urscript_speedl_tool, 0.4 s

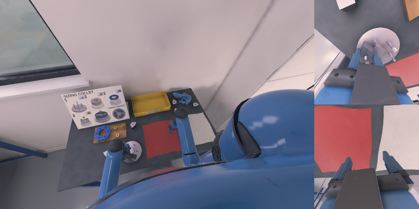R 140 794 341, 0 100 0, 92 0 38, 94. L -209 818 167, 0 100 0, 55 0 84, 37. Base. Camera 876, 0 81 58, 100 0 0

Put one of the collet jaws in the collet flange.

speedl(in_tool([0.000, 0.000, 0.000, 0.00, 0.00, 0.00]), a=5) # right
rq_move(0) # right
speedl(in_tool([-0.001, 0.000, 0.015, 0.00, 0.00, 0.00]), a=5) # left
rq_move(182) # left
set_base([0.000, 0.000, 0.000])
